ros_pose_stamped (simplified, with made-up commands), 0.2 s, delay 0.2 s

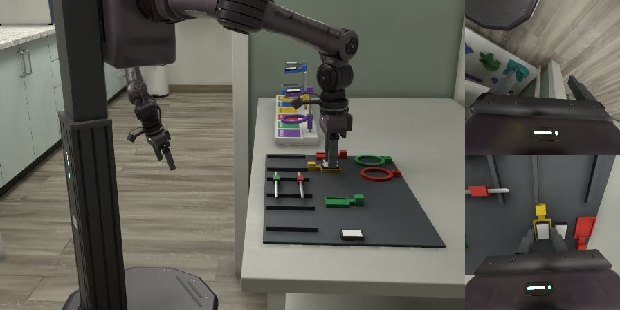R 368 -487 854, 0 0 -100, 47 88 0, 35. L 221 268 638, 29 0 -96, 0 100 0, 110. Base. Camera -431 -1476 1305, 44 83 -33, 88 -47 -1
right_pose: {position: {x: 0.3676, y: -0.4874, z: 0.8538}, orientation: {x: 0.244, y: 0.970, z: -0.001, w: 0.002}}
right_gripper: {position: 0.0354}
left_pose: {position: {x: 0.2208, y: 0.2683, z: 0.6378}, orientation: {x: -0.002, y: 0.989, z: 0.000, w: 0.149}}
left_gripper: {position: 0.1100}
base: {forward: 0.0000, left: 0.0000, turn_left: 0.000}

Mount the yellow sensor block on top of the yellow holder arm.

right_pose: {position: {x: 0.3378, y: -0.4699, z: 0.8733}, orientation: {x: 0.244, y: 0.970, z: -0.002, w: 0.003}}
left_pose: {position: {x: 0.2204, y: 0.2684, z: 0.6379}, orientation: {x: -0.002, y: 0.989, z: 0.000, w: 0.149}}
base: {forward: 0.0000, left: -0.0001, turn_left: 0.000}
